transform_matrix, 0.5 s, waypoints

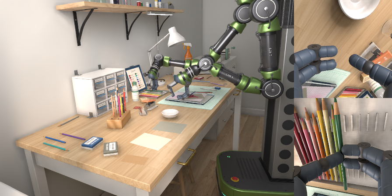R 692 -130 763, 8 23 -97, -34 -91 -24, 0, tips 0 -8 128, 12 7 130, -12 7 130. L 500 220 817, 42 0 -91, 87 26 41, 17, tips 0 17 130, 12 -16 131, -12 -17 131. Base. Camera 402 1458 1188, 19 -94 -28, -98 -18 -6
right matrix: 0.937 -0.340 0.082 0.692 -0.350 -0.909 0.227 -0.130 -0.002 -0.241 -0.970 0.763; gripper: 0.000; thumb: 0.000 -0.008 0.128; index: 0.012 0.007 0.130; middle: -0.012 0.007 0.130
left matrix: -0.237 0.875 0.423 0.500 0.965 0.261 0.001 0.220 -0.110 0.408 -0.906 0.817; gripper: 0.017; thumb: 0.000 0.017 0.130; index: 0.012 -0.016 0.131; middle: -0.012 -0.017 0.131
base: 0.000 0.000 0.000

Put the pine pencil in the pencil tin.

right matrix: 0.934 -0.348 0.083 0.691 -0.358 -0.906 0.226 -0.130 -0.003 -0.241 -0.971 0.746; thumb: 0.000 0.006 0.118; index: 0.012 -0.004 0.124; middle: -0.012 -0.003 0.124
left index: 0.012 -0.017 0.131; middle: -0.012 -0.017 0.130
